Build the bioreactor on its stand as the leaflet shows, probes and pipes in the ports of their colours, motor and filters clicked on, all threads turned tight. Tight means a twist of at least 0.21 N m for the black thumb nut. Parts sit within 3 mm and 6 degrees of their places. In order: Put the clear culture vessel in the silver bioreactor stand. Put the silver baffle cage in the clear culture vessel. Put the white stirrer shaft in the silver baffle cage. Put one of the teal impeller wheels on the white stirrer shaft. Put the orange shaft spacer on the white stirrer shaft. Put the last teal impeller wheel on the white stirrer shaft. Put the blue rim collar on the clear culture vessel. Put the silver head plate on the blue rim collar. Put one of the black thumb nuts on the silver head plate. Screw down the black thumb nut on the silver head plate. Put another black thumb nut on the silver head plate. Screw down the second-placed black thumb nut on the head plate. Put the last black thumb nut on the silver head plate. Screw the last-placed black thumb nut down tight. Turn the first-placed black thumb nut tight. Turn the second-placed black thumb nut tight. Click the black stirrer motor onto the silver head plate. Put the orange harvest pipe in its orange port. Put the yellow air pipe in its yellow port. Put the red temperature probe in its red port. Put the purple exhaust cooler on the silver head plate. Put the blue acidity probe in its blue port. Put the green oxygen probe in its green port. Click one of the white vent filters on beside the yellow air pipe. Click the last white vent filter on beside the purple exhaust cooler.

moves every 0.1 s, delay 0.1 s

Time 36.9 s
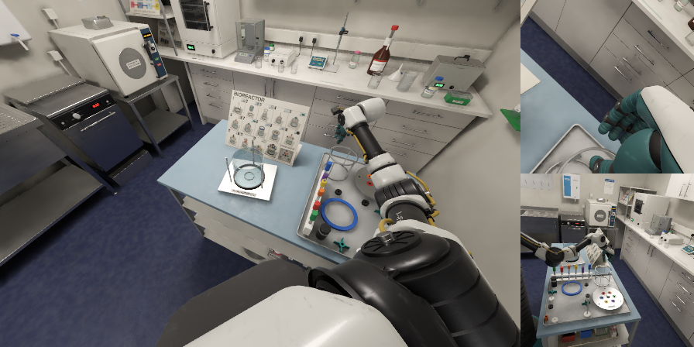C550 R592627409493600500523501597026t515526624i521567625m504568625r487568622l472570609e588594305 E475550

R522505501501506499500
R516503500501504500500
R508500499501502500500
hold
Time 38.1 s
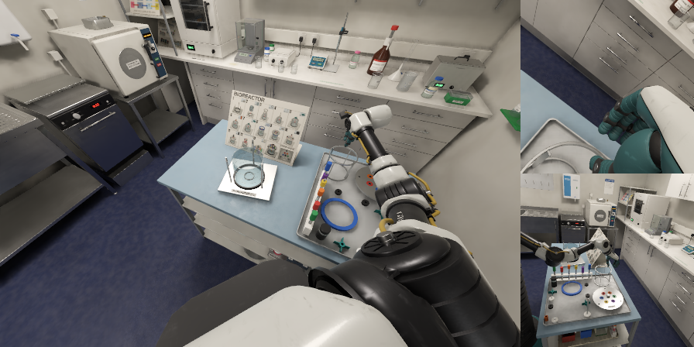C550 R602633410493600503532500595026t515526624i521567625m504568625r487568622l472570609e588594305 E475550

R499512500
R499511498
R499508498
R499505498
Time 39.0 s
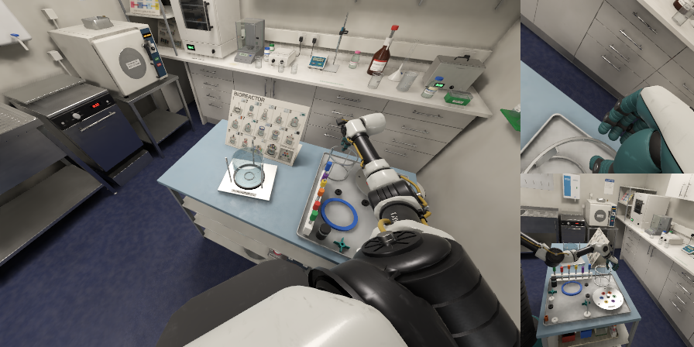C550 R602640411493600503532500595026t515526624i521567625m504568625r487568622l472570609e585597306 E475550

Rt500505500i500495500m500495500r500495500l500495500
Rt500505500i500495500m500495500r500495500l500495500
Rt500504500i500495500m500495500r500495500l500495500
Rt500504500i500495500m500495500r500495500l500495500
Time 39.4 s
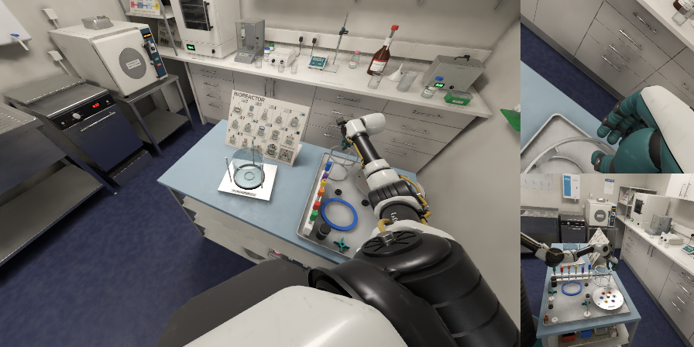C550 R602640411493600503532500595014t515533625i521561625m504561625r487562622l472564609e585597306 E475550

Rt500505500i500495500m500495500r500495500l500495500
Rt500505500i500495500m500495500r500495500l500495500
Rt500505500i500495500m500495500r500495500l501495500
Rt500504500i500496500m500499500r500494500l501495500
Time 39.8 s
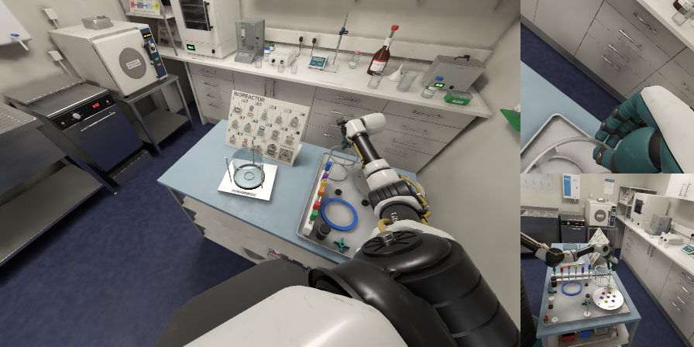C550 R602640411493600503532500595002t515538625i521555626m504555626r487555622l472557609e585597306 E475550

Rt501511496i500495498m500498498l500496500
Rt502521491i499490495m500495497l500497500
Rt503527486i499486493m501492496
Rt503525487m501492496r501495498
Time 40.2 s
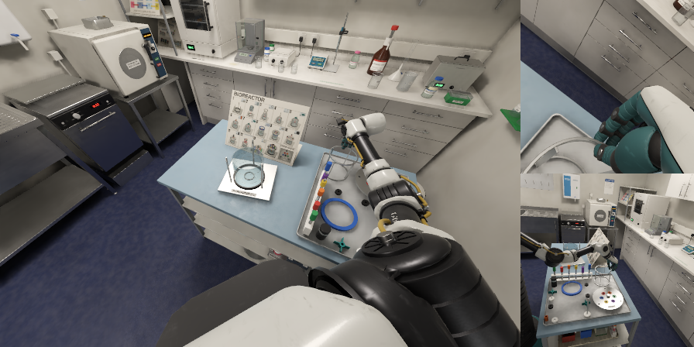C550 R602640411493600503532500595000t515541624i521554626m504555625r487550622l472552609e585597306 E475550

Rt503525488i498484493m501490496l500498500
R499497499
R499491499m500491496l500499500
R499483498
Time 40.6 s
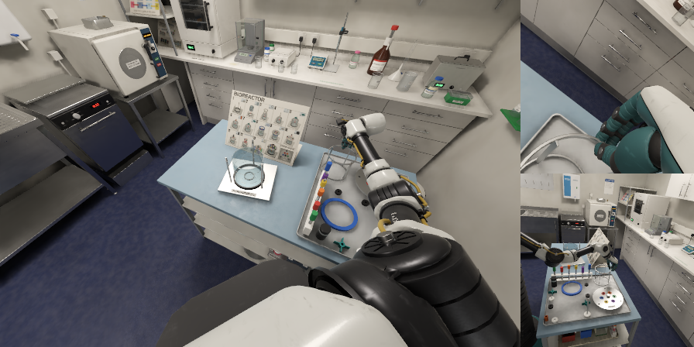C550 R602640411493600503532500595000t516542624i519554625m505553625r488547621l472550609e585597306 E475550

R500474498i501483493m500494497
R498468499
R491462501499497500500
R482459503499494500500
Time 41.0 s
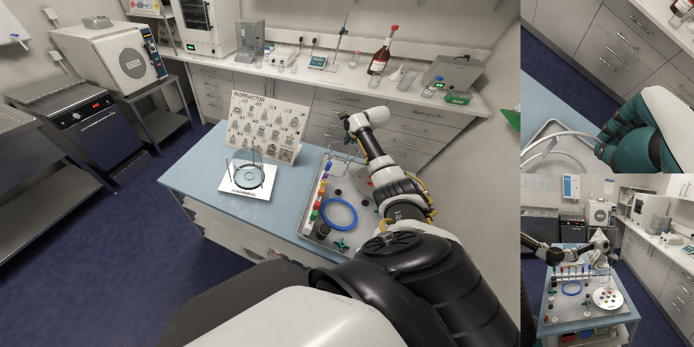C550 R602632411493600503532499595000t516542624i518554626m504552625r488545620l472550609e587594306 E475550

R472457506499490500500
R466458508499488500500
R460461509498487501500t501525488
R458464508498486501500
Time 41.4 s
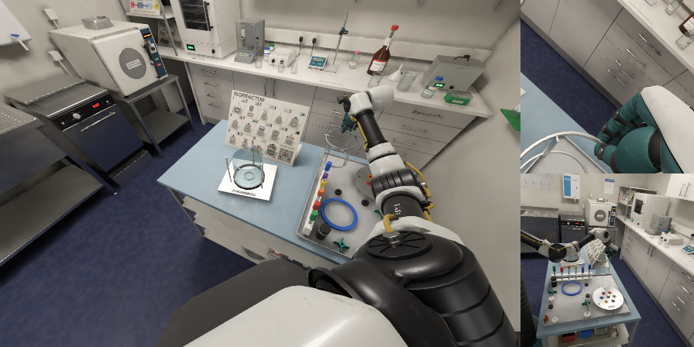C550 R592616413493600501521501598000t516542624i518554626m504552625r488545620l472550609e584591311 E475550

R456467505498485500500
R456468503499484500500
R453470501499484500500
R452472499499484500500
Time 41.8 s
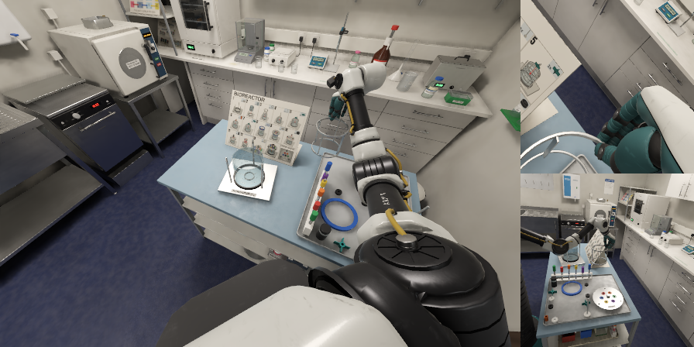C550 R575603416493600497500503600000t515542624i518554626m504552625r488545620l472550609e573588320 E475550

R450476496498484500500
R449479494498483500500
R448482493498483500500
R447485491498483500500
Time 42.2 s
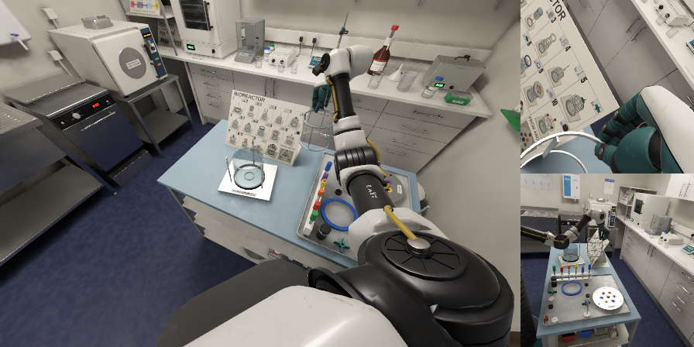C550 R556594415495600494478505597000t515542624i518554626m504552625r488545620l472550609e561585327 E475550

R448488489498483500500t501525488i501482492
R447491486499483500500
R447494485499483500500
R447497483498483500500i499484493
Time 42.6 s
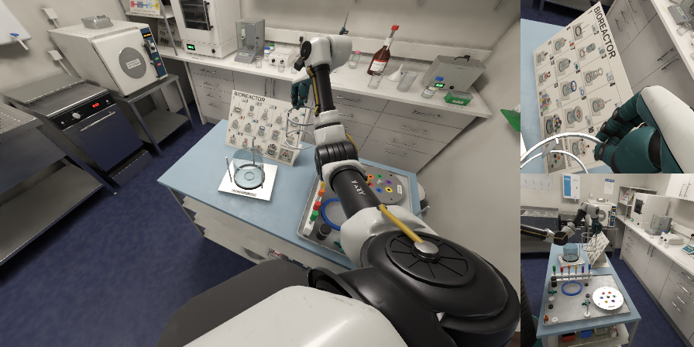C550 R535590412497600491455507589000t515541624i521554626m504553625r488546620l472550609e548584330 E475550

R448498482498483500500
R448498482498483499500
R448499482499483499500
R448499482499484499500
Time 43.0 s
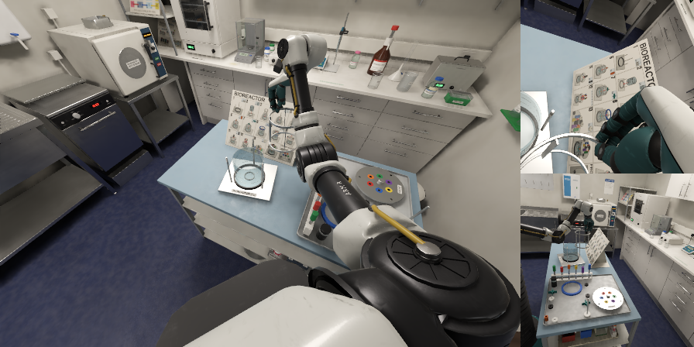C550 R514589405500599488435509576000t515542624i520554626m504553625r488546621l472550609e535585330 E475550

R451500482499485499500i500483492r500498499
R453499483499485500500
R457499485499486500500
R462499487499488499500
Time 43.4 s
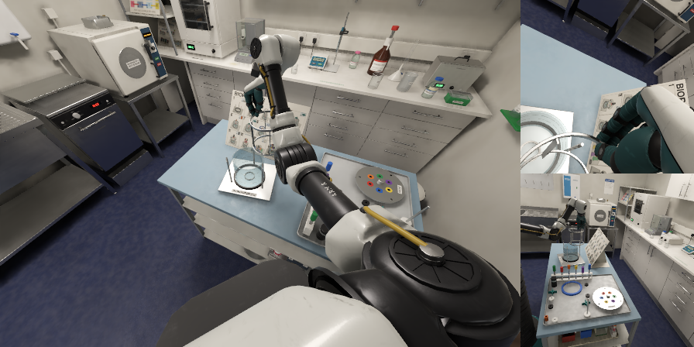C550 R494590399504599487420511559000t515542624i518554625m504553625r488546620l472550609e522584328 E475550

R467499488499490499500
R470499488499491499500
R475499490500492499500t500524489i502482492
R479498492500493500500
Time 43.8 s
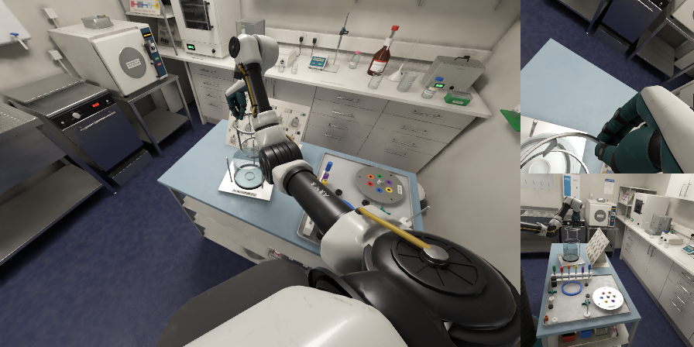C550 R480591394507599487412513546000t515542624i518554625m504553625r488546620l472550609e512581326 E475550

R484498493500495500500
R488498494500496500500t502525488i503481491
hold
R497498498i502482492m500495497
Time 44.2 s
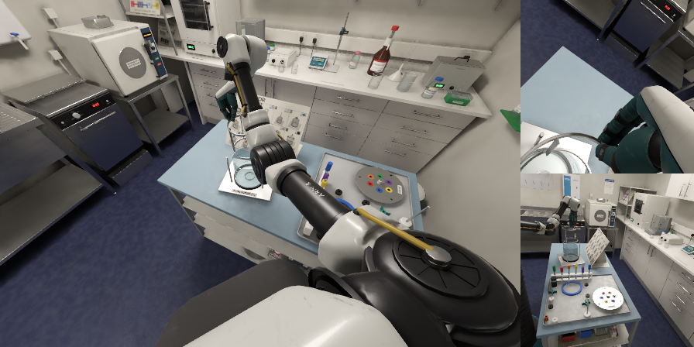C550 R473591392509599487409513539000t514541624i518554625m504552625r488545620l472550609e508580325 E475550

Rt501526488i499486494r501498499
hold
hold
R500504497500499499500
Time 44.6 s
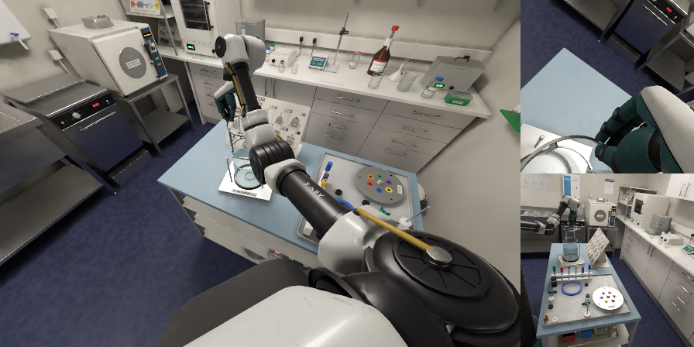C550 R473591392509599487409513538000t514541624i520553625m503553625r488546620l472550609e508580325 E475550

R500510496500497499500
R500515496500496499500
R500515496501497499500
R501514496501497499500
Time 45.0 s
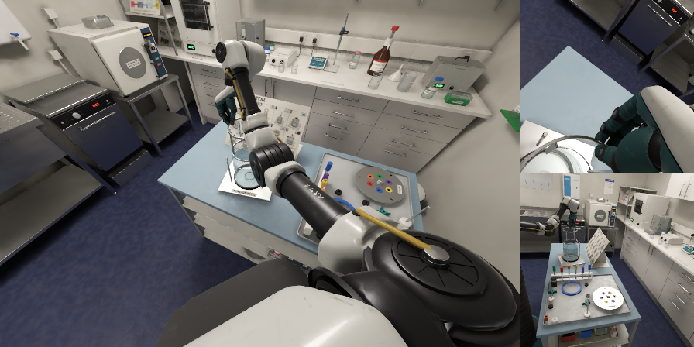C550 R473595391510599488407514535000t514541624i520553625m503553625r488546620l472550609e508582324 E475550

R500512496
R500509498500498499500
R500506498
R500503498
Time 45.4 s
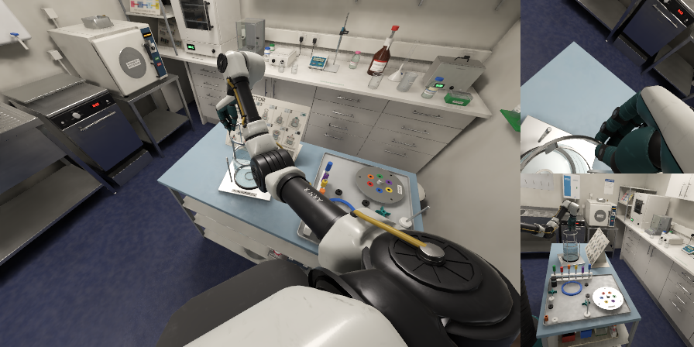C550 R473600391511599489406514532000t514541624i520553625m503553625r488546620l472550609e508585323 E475550

hold
hold
hold
R499497499499500500500
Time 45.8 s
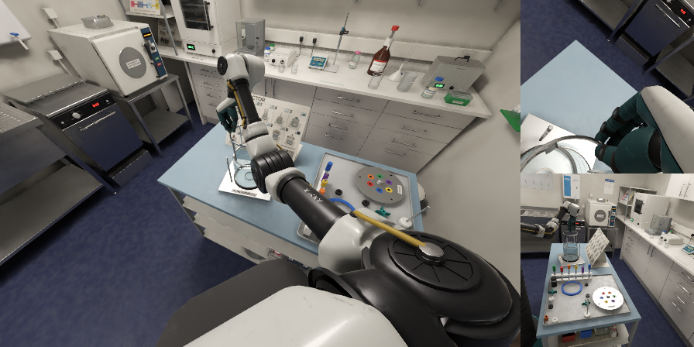C550 R473602391512599489406515532000t514541624i520553625m503553625r488546620l472550609e508586323 E475550

R499497499498499501500
R499497498498498501500t502525488i499485493m501495498r500497498
R500498498498497500500
R500498498498497500500
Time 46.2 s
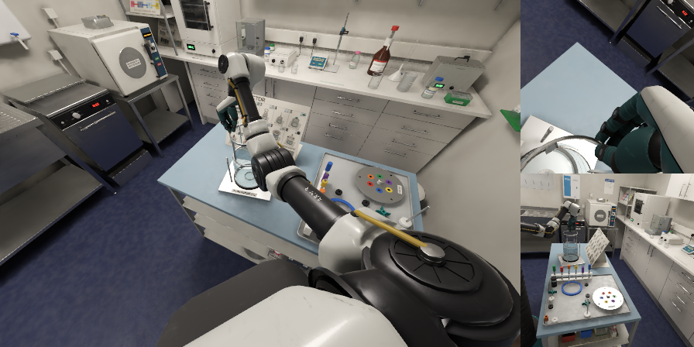C550 R473601391511599487406514530000t514541624i520553625m503553625r488546620l472550609e509585324 E475550

R499498498498498500500i501483492
hold
hold
hold
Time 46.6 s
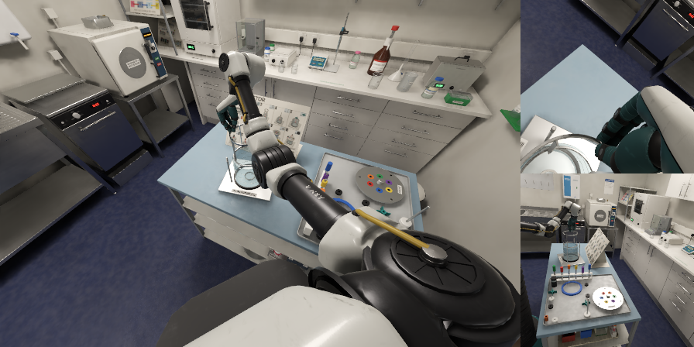C550 R473601391511598485405515527000t514541624i519554625m504553625r488545619l472550609e509583324 E475550

R500498498500499500500
R500498498499497501500
R500498498498497501500
R500498497498497501500
